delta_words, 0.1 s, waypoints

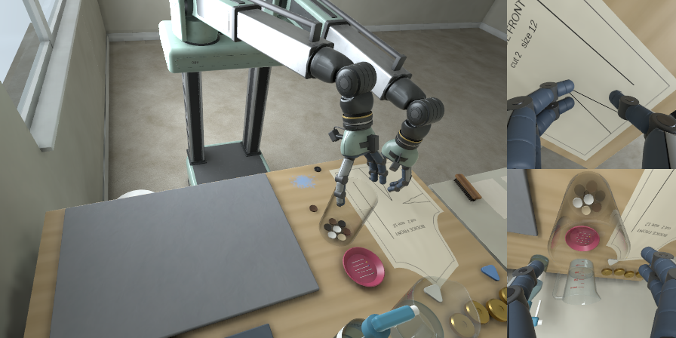R 295 496 442, 26 88 -38, 82 0 57, 116, tips 0 -67 146, 12 66 147, -12 66 147. L 443 614 582, 0 100 -1, -82 0 57, 41, tips 0 30 145, 12 -28 146, -12 -28 146. Camera 679, 7 72 69, 100 -9 0

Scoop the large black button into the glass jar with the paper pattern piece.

R left 5 down 35 tipaway 0 close 6t500501500i500499500m500499500 L left 2 down 28 away 2 tipaway 0 open 1t500500500i500500500m500500500
